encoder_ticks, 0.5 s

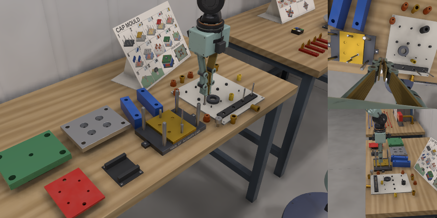R joints 57 27 116 -1 38 33, 380 -550 127, -2 1 -100, -100 0 2, 4. Torso joints 56. Camera 1166 99 780, -53 -60 -60, -75 66 0
2699,2358,3362,2037,2483,2429,4,56

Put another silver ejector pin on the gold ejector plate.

2644,2424,3231,2050,2538,2472,0,56
